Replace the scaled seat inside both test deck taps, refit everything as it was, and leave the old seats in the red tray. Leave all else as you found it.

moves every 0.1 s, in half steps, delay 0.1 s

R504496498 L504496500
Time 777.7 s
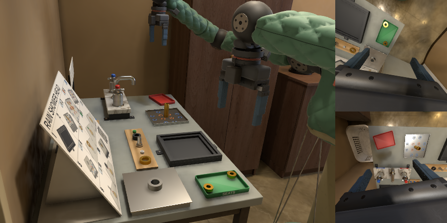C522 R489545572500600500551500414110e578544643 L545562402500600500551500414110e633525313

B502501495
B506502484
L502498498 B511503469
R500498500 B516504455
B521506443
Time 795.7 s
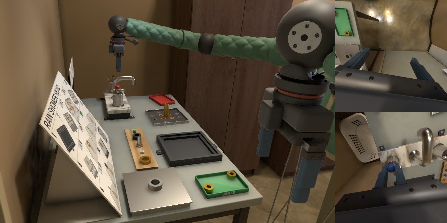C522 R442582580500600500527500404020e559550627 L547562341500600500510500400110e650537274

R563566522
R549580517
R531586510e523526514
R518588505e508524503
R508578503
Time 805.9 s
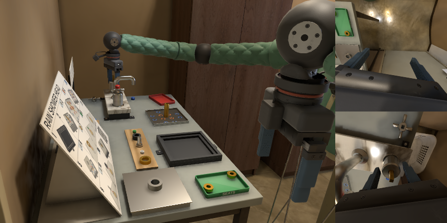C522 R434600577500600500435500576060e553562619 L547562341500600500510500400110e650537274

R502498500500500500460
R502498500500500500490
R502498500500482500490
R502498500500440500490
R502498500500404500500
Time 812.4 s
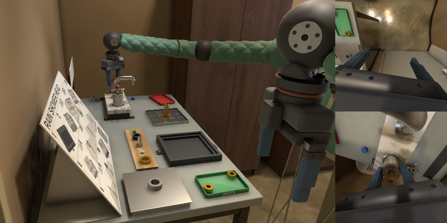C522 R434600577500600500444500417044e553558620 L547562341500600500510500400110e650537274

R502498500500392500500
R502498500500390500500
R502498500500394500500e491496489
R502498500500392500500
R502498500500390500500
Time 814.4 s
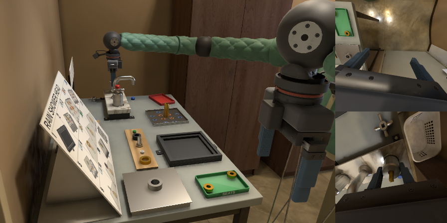C522 R434600577500600500485500599044e553552621 L547561341500600500510500400110e650537274

hold
R502500500500500500522
R502500500500508500500
R502500500500548500500e487500487
R502498500500590500500
R502494502500608500500
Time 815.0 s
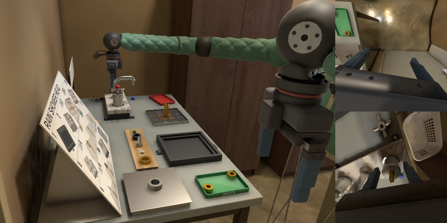C522 R434600577500600500498500600066e553552621 L547562341500600500510500400110e650537274

R504496502500610500500e489508487
R504498502500610500500
R502498500500608500500
R502498500500610500500e491508487
R502496502500610500500
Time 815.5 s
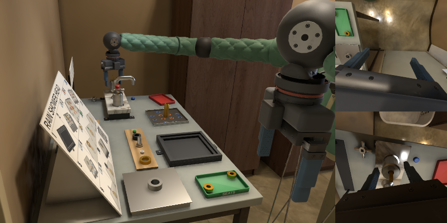C522 R434600577500600500584500554066e553554621 L547561341500600500510500400110e650537274

R502496502500608500500
R502498500500610500500e491508487
R502498500500610500500
R502496500500608500500
R502498500500608500500e487508485
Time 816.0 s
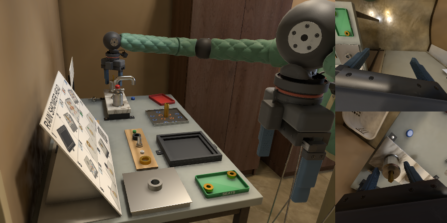C522 R434600577500600500589500454066e553555621 L547562341500600500510500400110e650537274

R502498502500608500500
R502496502500606500500
R504498500500608500500e489508487
R502498500500608500500
R502498502500608500500
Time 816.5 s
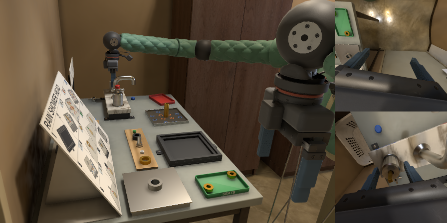C522 R434600577500600500507500400066e553556621 L547562341500600500510500400110e650537274

R502498502498608500500e491510487
R504498502498610500500
R502496502500610500500
R502498500500598500460e489506487
R502496500500560500460
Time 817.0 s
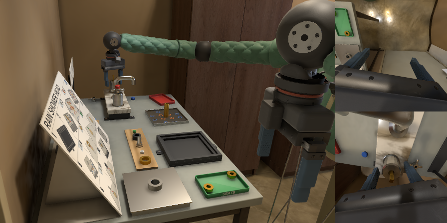C522 R434600577500600499417500444066e553559620 L547562341500600500510500400110e650537274

R502496500500514500460
R502496500500458502490
R502496500500412502490
R502496500500394500490
R502496500500392502500e487494489
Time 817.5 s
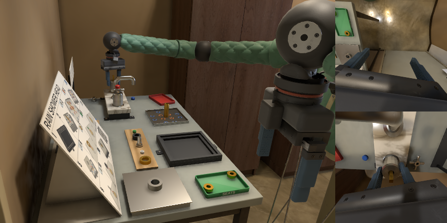C522 R434600577500600500416500446044e553558620 L547561341500600500510500400110e650537274

R502498500500392502500
R502498500500392502500
R502498500500390502500e493496491
R502498500500390502500
R502498500500392500500
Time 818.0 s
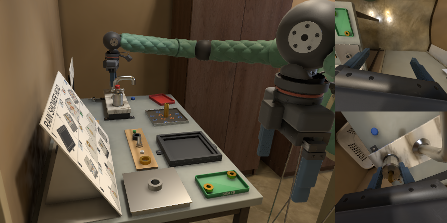C522 R434600577500600500514500401044e553556621 L547561341500600500510500400110e650537274

R502498500500392500500e491496489
R502498500500390502500
R502498500500394500500
R502498500500392500500e491496489
R502498500498392500500
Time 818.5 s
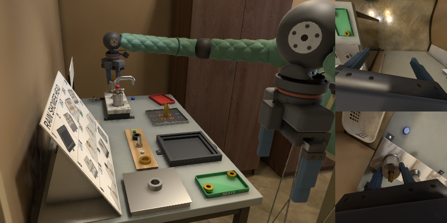C522 R434600577500600500592500461044e553555621 L547562341500600500510500400110e650537274

R502498500500392500500
R502498502500392500500
R502498500498394500500e491498489
R502498500500392500500
R502498500500392500500
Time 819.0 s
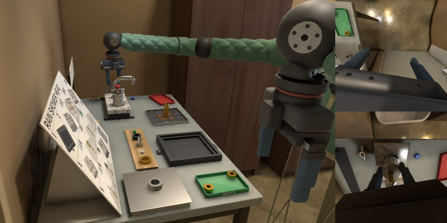C522 R434600577500600500581500559044e553553621 L547562341500600500510500400110e650537274

R502498500500390500500e491498489
R502498500500392500500
R502498500500400500500
R502498500500436500500
hold
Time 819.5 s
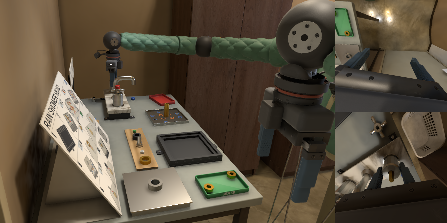C522 R434600577500600500493500600044e553552621 L547562341500600500510500400110e650537274

hold
hold
R502498500500500500522
R502498500500508500500e487498487
R502498500500546500500e487500487
R502498500500586500500
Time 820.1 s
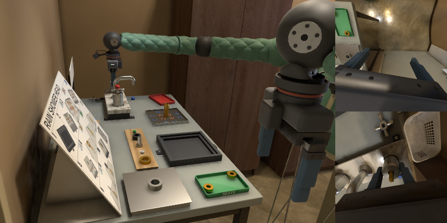C522 R434600577500600500486500599052e553552621 L547561341500600500510500400110e650537274

R502498502500604500500
R502496502500608500500e491506487
R504498502500608500500
R502496500500606500500
R502498500500608500500e491508487
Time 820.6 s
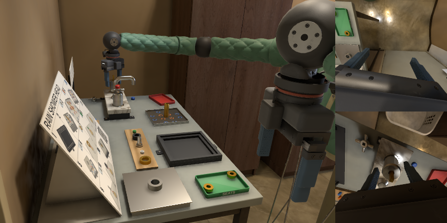C522 R434600577500600500570500571066e553553621 L547561341500600500510500400110e650537274

R502496500500606500500
R502496502500606500500
R502498502500606500500e489506487
R502498502500608500500
R502496500500606500500
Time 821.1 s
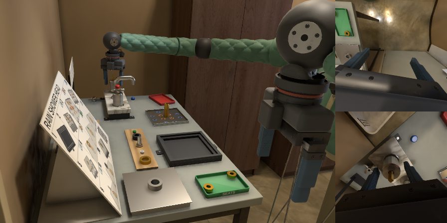C522 R434600577500600500597500477066e553554621 L547562341500600500510500400110e650537274

R502498500500606500500
R502498500500606500500e491506487
R504498502500608500500
R502496502500608500500
R502498500500606500500e489512485
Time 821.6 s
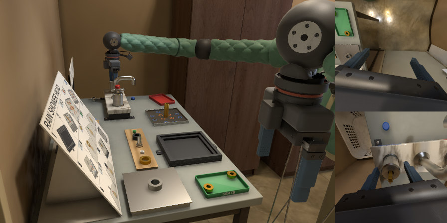C522 R434600577500600500531500405066e553556621 L547561341500600500510500400110e650537274

R502498500500606500500
R504498502500608500500e489508487
R502498502498608500500
R502496502498608502500
R502498500500604500500e491508487
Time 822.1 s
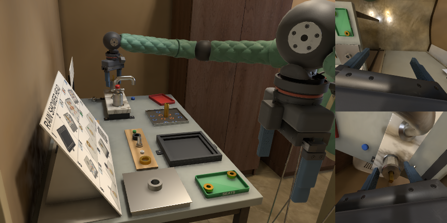C522 R434600577500600500436500424066e553558620 L547562341500600500510500400110e650537274

R502496500500604500500
R502496500500604500460
R502498502500570500460
R502498502500522500460
R504498500500468500460e489496489
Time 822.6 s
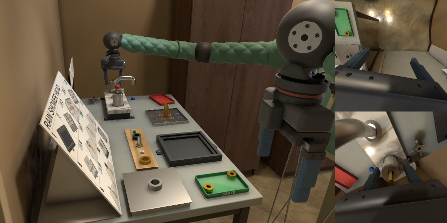C522 R434600577500600500400500502051e553560620 L547562341500600500510500400110e650537274

R502496500500420500490
R502496500500396500490
R502496500500388500490e489492489
R502496500500390500500
R502494500500390500500
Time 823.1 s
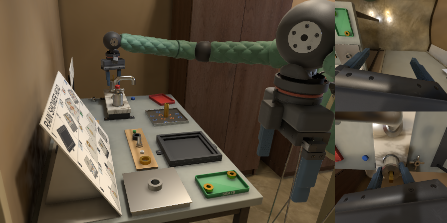C522 R434600577500600500421500438044e553558620 L547562341500600500510500400110e650537274

R502494500500394500500e491494489
R502494500500390502500
R502494500500390502500
R502494500500392500500e487494487
R502492500500392500500
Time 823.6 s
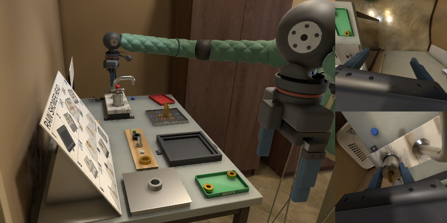C522 R434600577500600500513500401044e553556621 L547562341500600500510500400110e650537274

R502492500500390502500
R502492500500390502500e491492491
R502492500500390500500
R502492500500390500500
R502490500498390502500
